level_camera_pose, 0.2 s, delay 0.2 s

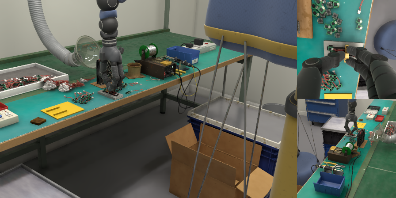R -140 525 1439, 5 100 -2, 77 -5 -64, 1, tips 0 -14 177, 15 9 178, -15 10 178. Camera 574, 2 37 93, 100 -4 0
R465631610505600498577495436001t500500500i500500500m500500500

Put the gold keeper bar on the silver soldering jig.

R465632610505600498577495436000t500504499i500497499m500497499
